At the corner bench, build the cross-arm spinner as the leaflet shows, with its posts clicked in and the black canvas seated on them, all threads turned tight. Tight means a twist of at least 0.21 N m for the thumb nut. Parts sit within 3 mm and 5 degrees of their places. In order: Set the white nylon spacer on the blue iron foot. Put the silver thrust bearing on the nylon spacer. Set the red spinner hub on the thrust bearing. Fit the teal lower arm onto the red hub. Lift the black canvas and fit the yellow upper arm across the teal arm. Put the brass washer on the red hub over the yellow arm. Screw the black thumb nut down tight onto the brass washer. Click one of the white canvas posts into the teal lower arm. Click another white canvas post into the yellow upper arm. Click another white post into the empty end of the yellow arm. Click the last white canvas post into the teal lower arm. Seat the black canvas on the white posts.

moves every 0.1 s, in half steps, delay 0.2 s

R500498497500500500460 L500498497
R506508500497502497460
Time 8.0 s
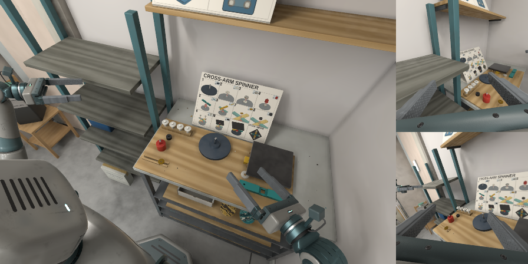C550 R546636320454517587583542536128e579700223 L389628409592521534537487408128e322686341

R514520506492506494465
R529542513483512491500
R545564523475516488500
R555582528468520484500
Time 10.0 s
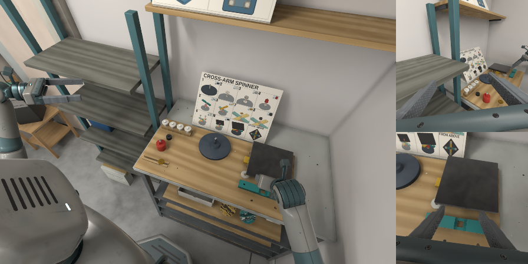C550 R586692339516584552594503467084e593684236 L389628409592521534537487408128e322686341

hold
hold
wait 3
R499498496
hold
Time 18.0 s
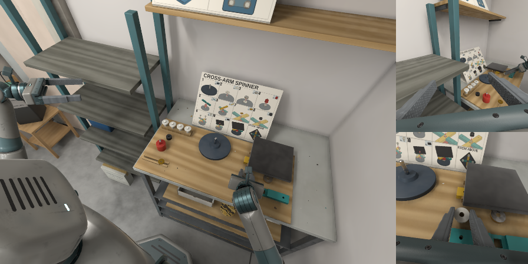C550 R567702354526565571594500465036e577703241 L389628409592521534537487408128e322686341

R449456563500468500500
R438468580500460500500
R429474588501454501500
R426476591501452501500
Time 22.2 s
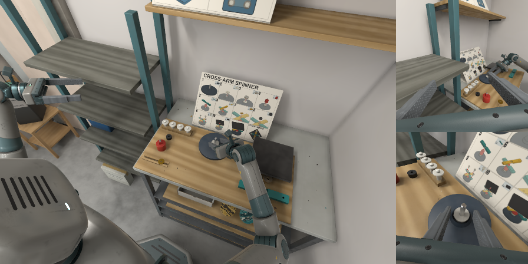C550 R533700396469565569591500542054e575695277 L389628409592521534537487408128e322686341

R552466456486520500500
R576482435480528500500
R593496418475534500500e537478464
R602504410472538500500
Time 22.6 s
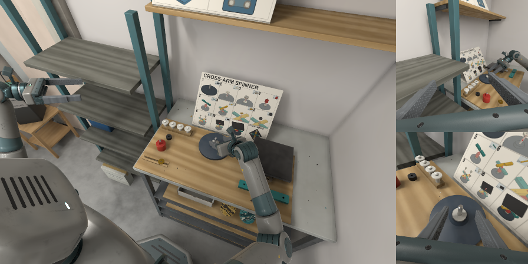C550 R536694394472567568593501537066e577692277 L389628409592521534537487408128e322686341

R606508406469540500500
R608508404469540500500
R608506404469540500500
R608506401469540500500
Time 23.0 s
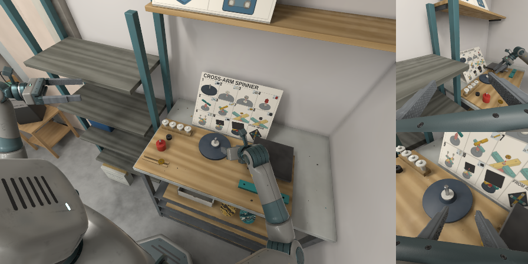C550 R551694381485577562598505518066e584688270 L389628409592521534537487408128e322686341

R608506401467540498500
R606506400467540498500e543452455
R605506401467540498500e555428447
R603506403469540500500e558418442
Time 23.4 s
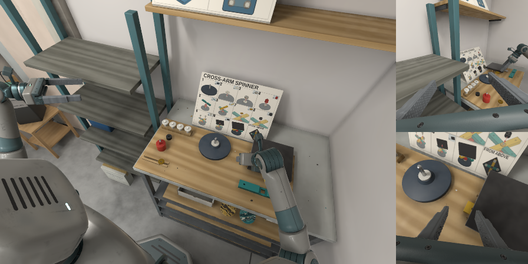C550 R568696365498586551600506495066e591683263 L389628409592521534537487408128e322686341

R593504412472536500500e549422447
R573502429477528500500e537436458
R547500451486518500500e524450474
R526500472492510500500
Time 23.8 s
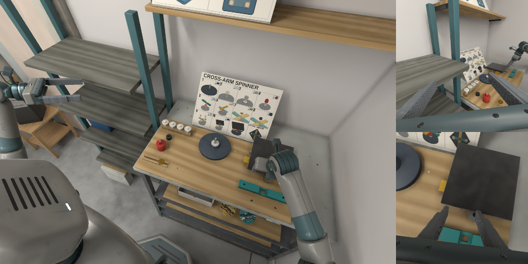C550 R585697351508593535596502473066e599671254 L389628409592521534537487408128e322686341

hold
hold
hold
hold
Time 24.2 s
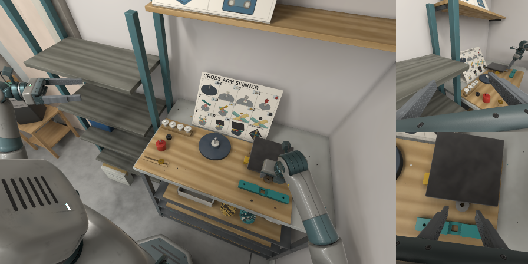C550 R591697345510596528594500465066e602665250 L389628409592521534537487408128e322686341

R501512501
R503524506
R503534509
R503536509
R503532509
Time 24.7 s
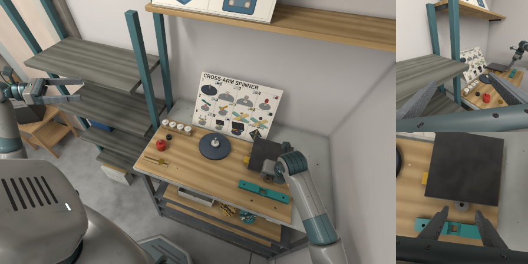C550 R591698345510596527594500465066e602666250 L389628409592521534537487408128e322686341

R503526506
R503524506
R503524506
R503524506
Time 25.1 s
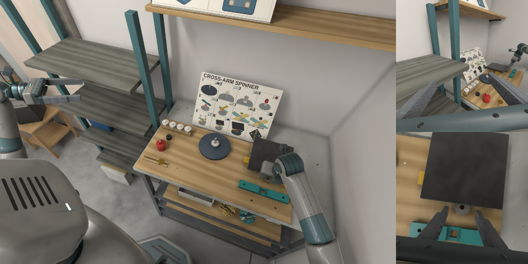C550 R592704347510596527594500465066e601668250 L389628409592521534537487408128e322686341

R503522503
R501514501
hold
hold
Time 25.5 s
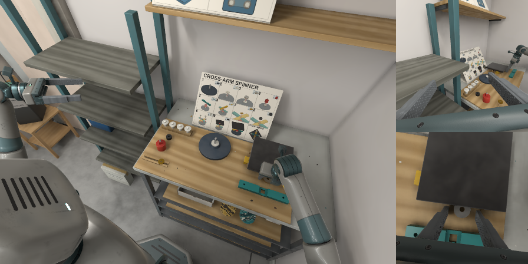C550 R592708348510596527594500465066e600670250 L389628409592521534537487408128e322686341

hold
R499498499500500500460
R500498497500500500460
R500498497500500500460
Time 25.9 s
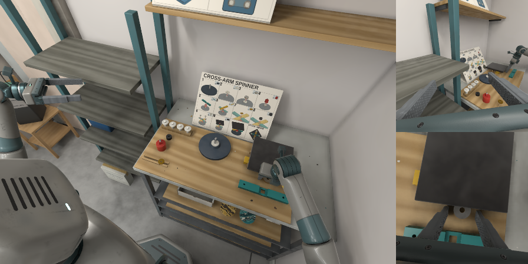C550 R592709348510596527594500465066e600670250 L389628409592521534537487408128e322686341

R501498499500500500490
R501498499500500500490
R501498499500500500490
hold
hold
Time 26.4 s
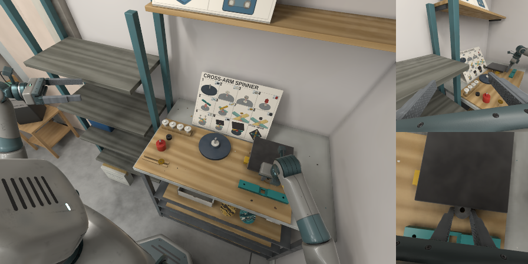C550 R592709348510596527594500465038e600670250 L389628409592521534537487408128e322686341

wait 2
R495498486
R489494474
R486486466
R488472467
R493444476
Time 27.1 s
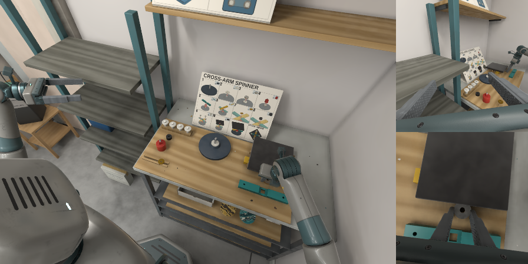C550 R591709346510596527594500465038e600670249 L389628409592521534537487408128e322686341

R495418489500498500500
R489412503500496500500
R476422518500490500500e511460543
R450444543500480500500e505464562
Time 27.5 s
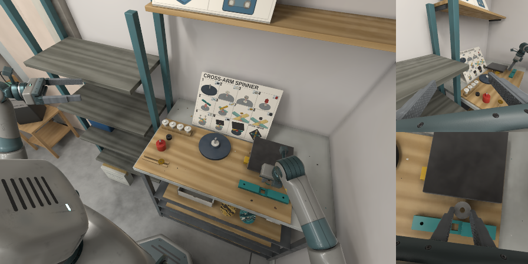C550 R590700343510596528594500465038e602667247 L389628409592521534537487408128e322686341

R428462567500470500500e496472585
R407474585500464500500e488470603
R395478596500458500500e481476610
R388478600501456501500
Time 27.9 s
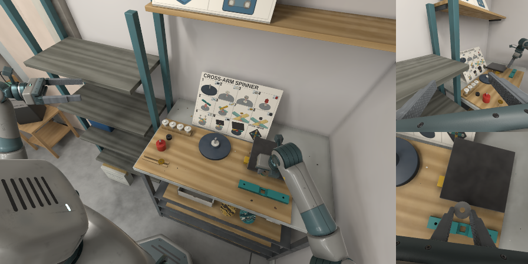C550 R582691350507596528597500476038e603661256 L389628409592521534537487408128e322686341

R387478601501454501500
R387478601501456501500
R388478600503456500500
R388478600503456500500
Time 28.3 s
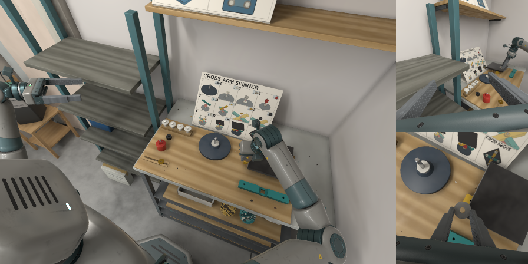C550 R564688366500596529600500500038e599658274 L389628409592521534537487408128e322686341

R390478599503456500500
R394480594501456499500
R401482588501460499500
R423492567503468500500
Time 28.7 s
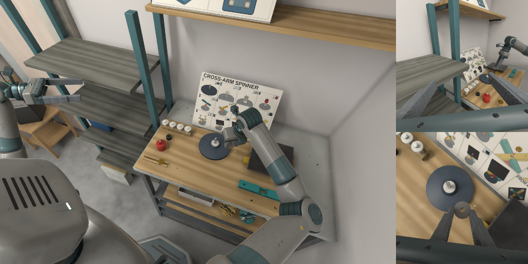C550 R547685383493596528597500524038e590656293 L389628409592521534537487408128e322686341

R446504544501478501500
R471520522
R487528510
R496524501
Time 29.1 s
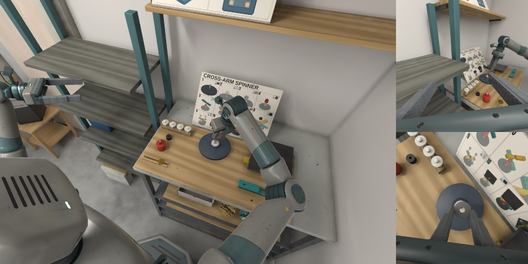C550 R534685394488596526591500541038e580653306 L389628409592521534537487408128e322686341

hold
hold
hold
hold
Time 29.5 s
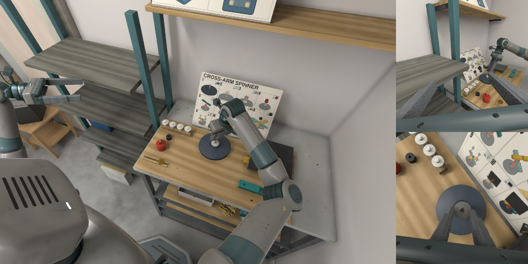C550 R533689395488596526591500542038e579655307 L389628409592521534537487408128e322686341

R503498497
hold
R503498497
R503498497
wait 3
R501504496
R500510494
R500518494
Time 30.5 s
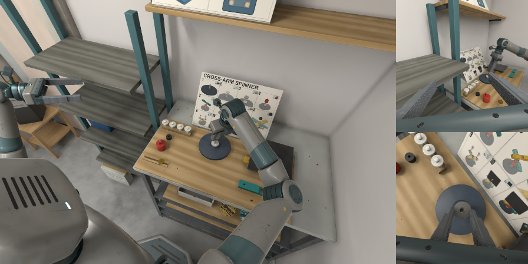C550 R534689395488596526591500542038e579655307 L389628409592521534537487408128e322686341

R501526496
R501536496
R501546496
R501546496
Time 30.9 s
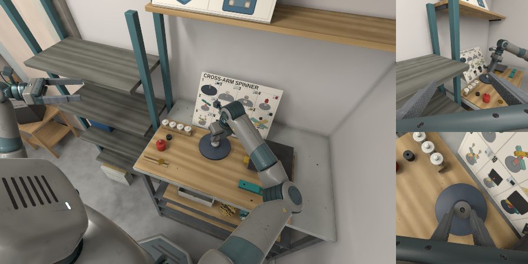C550 R533692394488596526591500542038e579656306 L389628409592521534537487408128e322686341

R501542496
R503528497
hold
hold
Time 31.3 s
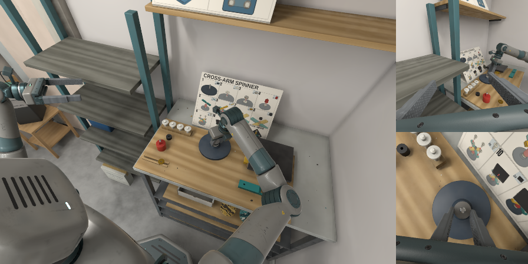C550 R533699394487596526591500542038e579660304 L389628409592521534537487408128e322686341

hold
R501500496500500500518
hold
hold
hold
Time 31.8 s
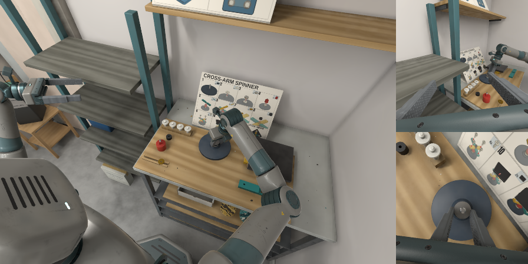C550 R533700394487596527591500542038e579661304 L389628409592521534537487408128e322686341

R499494499
R499482499503498500500
R497464500503496503500
R490438498506490506500
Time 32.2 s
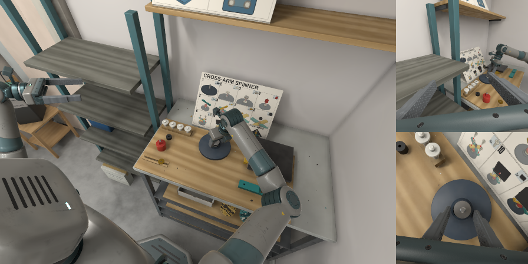C550 R534700394488596526591500542056e579661304 L389628409592521534537487408128e322686341

R477420497510482510518
R449430496514474514500
R422454495517468517500e491514503
R400480494519464520500e482538501
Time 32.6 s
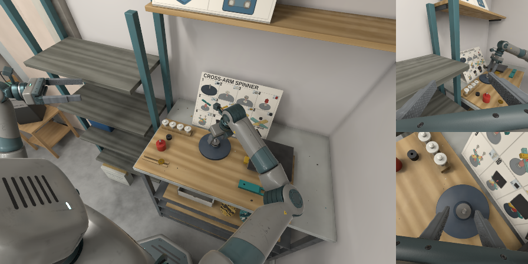C550 R530690394481594530587502549074e580658304 L389628409592521534537487408128e322686341

R388494494521462522500
R386500491521462522500
R384502490519462523500
R384502490519462523500
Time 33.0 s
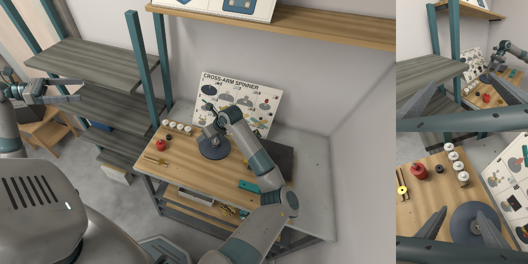C550 R516688394467588533577505564074e578662304 L389628409592521534537487408128e322686341

R384504490519462523500
R384504490521462522500
R383502488521462522500
R384502487521462522500
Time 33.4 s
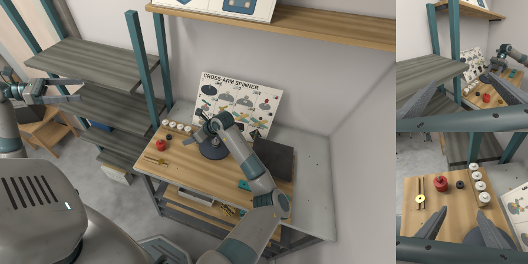C550 R498689393450580533561505579074e574669305 L389628409592521534537487408128e322686341

R390500487519464523500
R408502489517470520500
R429500490514476514500
R458500494508486509500
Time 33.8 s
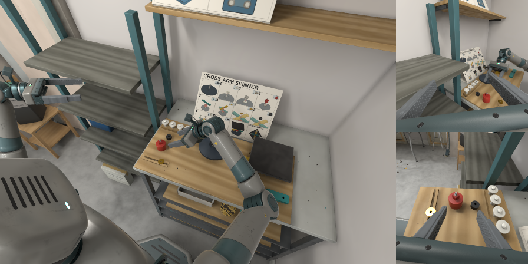C550 R479689391434570529543502590074e567677306 L389628409592521534537487408128e322686341

hold
R493498496
hold
hold
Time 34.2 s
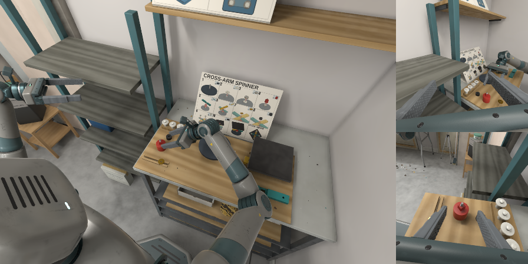C550 R472689390429565527535500594074e563681307 L389628409592521534537487408128e322686341

hold
R490508501501500501500
R479520507
R460542514
R447556518501498501500
R447560518
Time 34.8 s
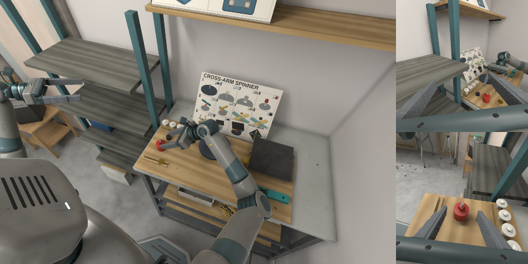C550 R471691391428564527535500594074e562682307 L389628409592521534537487408128e322686341

R457558513501500501500
R476550507
R490540501501502501500e479528490
R499526499
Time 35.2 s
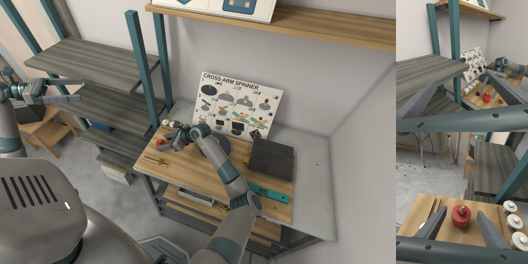C550 R463700394428564526534500594074e555686309 L389628409592521534537487408128e322686341

hold
hold
hold
R500498497500500500460
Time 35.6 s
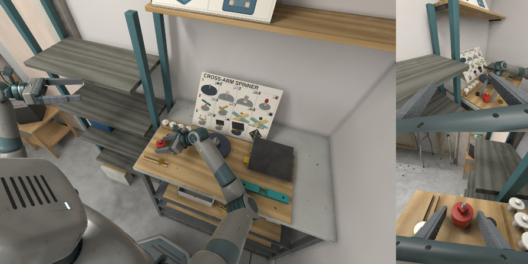C550 R461705394427563527535500594074e553690307 L389628409592521534537487408128e322686341

R500498497500500500460
R500498497500500500460
R500498497500500500490
R500498497500500500490
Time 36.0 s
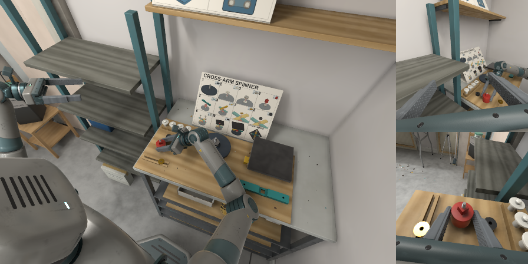C550 R461706394427563527535500594049e553690307 L389628409592521534537487408128e322686341

R500498497500500500490
R500496497
R500484497
R504468499
R521454499501504501500
R542450501501512501500
R576452501500522500500
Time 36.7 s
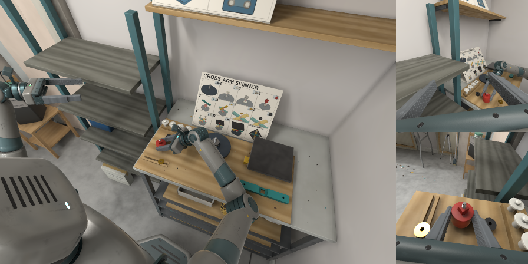C550 R461704394427563527535500594049e553689308 L389628409592521534537487408128e322686341

R605456502500528500500
R624458502500534500500
R633458502501536501500
R637458504501538501500
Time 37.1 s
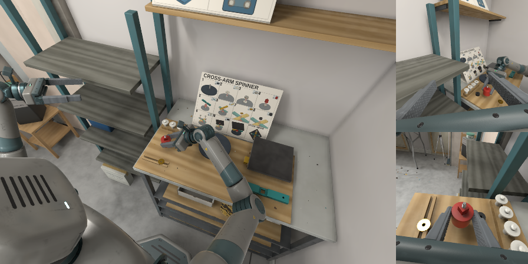C550 R471697395430563534544500590049e560686305 L389628409592521534537487408128e322686341

R637458504500540500500
R639458505500540500500
R640458504500540500500
R641458502500540500500
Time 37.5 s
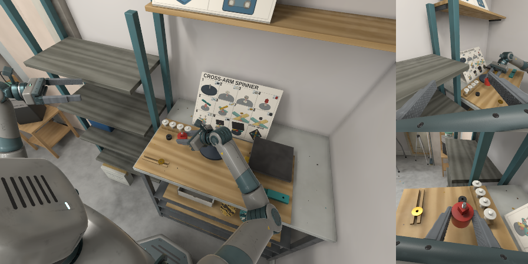C550 R492691396439563548561500579049e571684296 L389628409592521534537487408128e322686341

R639460502500538500500
R630462502500536500500
R616468502500532500500e532488464
R586484500500524500500
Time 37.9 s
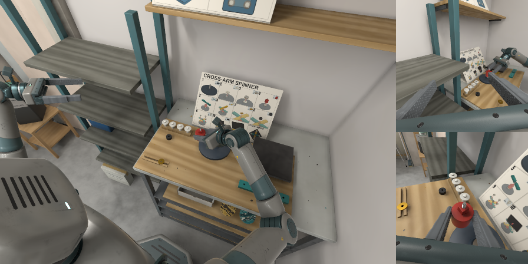C550 R515684397451563560577500564049e580680288 L389628409592521534537487408128e322686341

R558500500501516499500
R531518498
R514526497
R506522497500502500500
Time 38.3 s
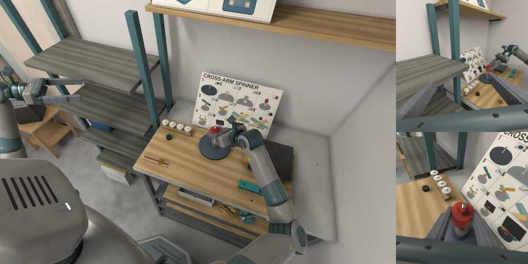C550 R530681398460563566586500552049e585678283 L389628409592521534537487408128e322686341

hold
hold
hold
hold
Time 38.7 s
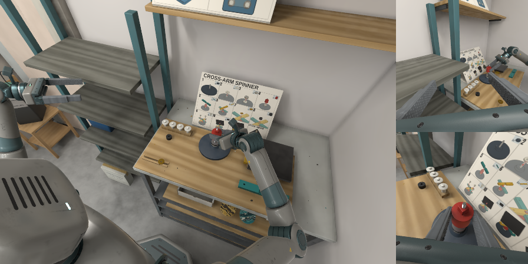C550 R532685398461563567587500550049e585680281 L389628409592521534537487408128e322686341

hold
hold
R499498496
hold
hold
R500496497
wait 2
R500502497
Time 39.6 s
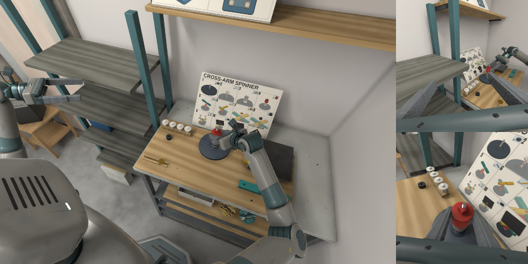C550 R532685398461563567587500550049e584680281 L389628409592521534537487408128e322686341

R500508497501502501500
R501516496
R501520496
R503528497
R501534499
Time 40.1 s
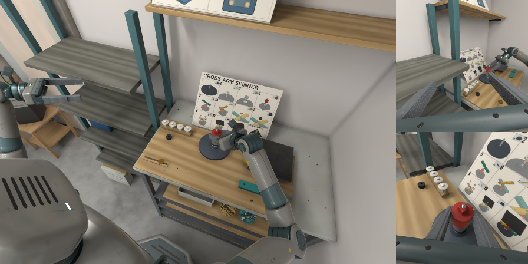C550 R532686398461563568587500549049e584681280 L389628409592521534537487408128e322686341

R501536499
R500532497
R500522497
hold
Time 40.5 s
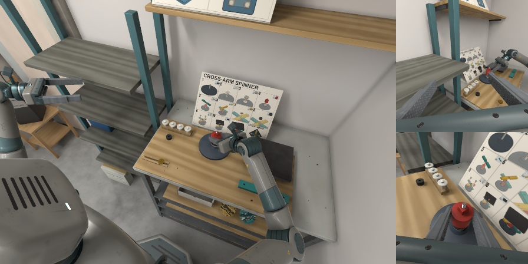C550 R532691398462563568587500549049e583684279 L389628409592521534537487408128e322686341

R500502497
hold
hold
R500498497500500500515
hold
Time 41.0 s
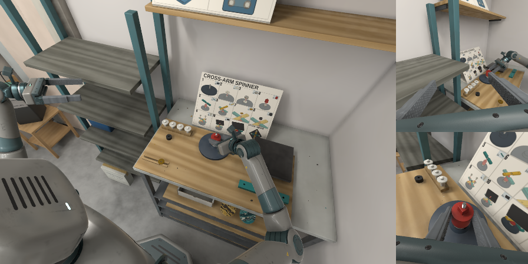C550 R532694398462563568587500549049e583685278 L389628409592521534537487408128e322686341

hold
R500498497
R500490497
R500476497500498500500
R503454494500494500500
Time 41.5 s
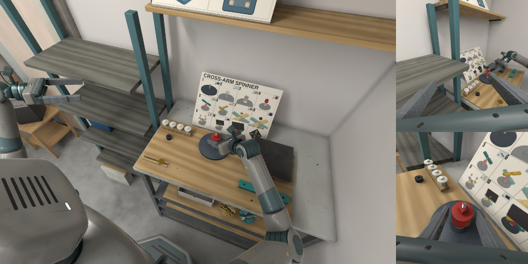C550 R532694398462563568587500549064e583685278 L389628409592521534537487408128e322686341

R506430489500490500500
R519430471500486500496
R536450448500480500500
R556480423499474499500
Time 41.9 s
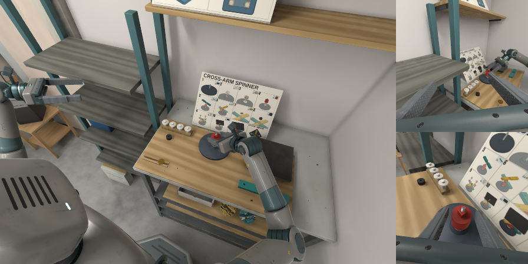C550 R532689397460563567586500551064e584682279 L389628409592521534537487408128e322686341

R572504405499470499500
R579516395499468499500
R584522391500466500500
R584524391500466500500
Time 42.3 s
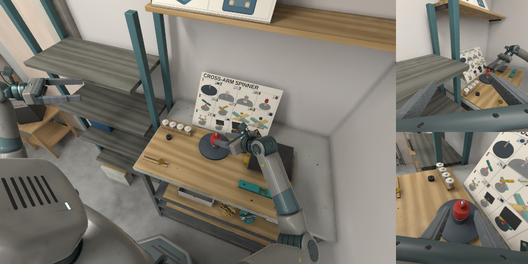C550 R541684385452564560578500563060e593676268 L389628409592521534537487408128e322686341

R585526390499466499500
R584526388499466499500
R584526388499466499500
R585526390499466499500
